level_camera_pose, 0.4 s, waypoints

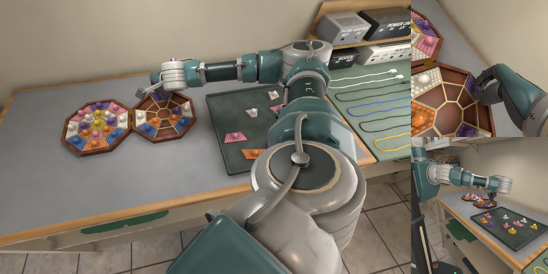R -169 507 520, -7 98 18, -57 -19 80, 7, tips 15 36 124, 24 61 126, 6 55 125, -10 43 56, -22 42 51. Base. Head -46 57. Camera 1343, 0 84 54, 100 0 0
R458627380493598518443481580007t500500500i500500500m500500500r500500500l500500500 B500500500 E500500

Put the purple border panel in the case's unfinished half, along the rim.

R458628381496600499443499582000t502513495i497487495m500496498r500499500
